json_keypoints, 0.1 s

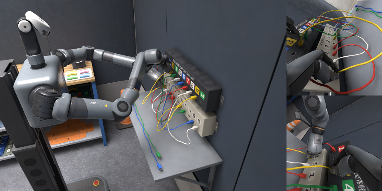R 716 117 286, 51 1 -86, 32 93 20, 0, tips 16 42 123, 24 50 125, 6 44 68, -13 41 60. L 716 214 122, 51 0 -86, -33 92 -19, 0, tips 15 -36 124, 24 -52 125, 6 -45 63, -14 -43 56. Base. Camera 277 -961 870, 21 81 -55, 96 -28 -4
{"right": {"points": [654.0, 115.9, 388.9, 712.5, 107.3, 284.0, 718.9, 125.8, 288.0], "thumb": [15.5, 42.3, 123.5], "index": [23.7, 50.3, 124.9], "middle": [5.6, 43.6, 68.4], "ring": [-13.3, 41.0, 60.5]}, "left": {"points": [655.5, 214.7, 225.4, 713.0, 223.7, 120.0, 719.6, 205.2, 123.8], "thumb": [14.7, -36.3, 124.2], "index": [23.9, -52.0, 125.0], "middle": [5.6, -44.7, 63.3], "ring": [-13.6, -42.9, 56.1]}, "base": [0.0, 0.0, 0.000]}

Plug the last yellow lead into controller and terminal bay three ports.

{"right": {"points": [654.5, 116.2, 385.2, 712.3, 107.1, 279.9, 719.0, 126.1, 283.9], "thumb": [17.5, 47.7, 121.6], "index": [23.7, 41.9, 121.8], "middle": [5.6, 43.6, 68.5], "ring": [-13.4, 41.0, 60.6]}, "left": {"points": [654.9, 215.1, 224.6, 712.0, 224.2, 119.0, 718.5, 205.6, 122.8], "thumb": [18.7, -51.7, 118.4], "index": [23.1, -37.8, 118.9], "middle": [5.6, -44.8, 63.3], "ring": [-13.5, -42.9, 56.0]}}
